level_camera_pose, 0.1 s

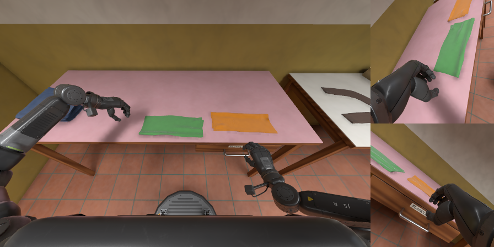R 290 555 245, -4 82 57, -5 -57 82, 26, tips 15 29 123, 21 68 125, 4 70 125, -12 70 122, -28 72 109. L -313 475 402, 0 100 0, -71 0 -70, 26, tips 14 -27 124, 21 -67 125, 4 -67 125, -13 -68 122, -28 -70 109. Base. Head 0 52. Camera 1411, 0 80 61, 100 0 0
R573639311496582557495443582026t500500500i500500500m500500500r500500500l500500500 L422619351500600500429500430026t500500500i500500500m500500500r500500500l500500500 B500500500 E500500

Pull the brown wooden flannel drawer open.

R572644310498580559497440580030t499495502i500501501m500499500 Lr500499500
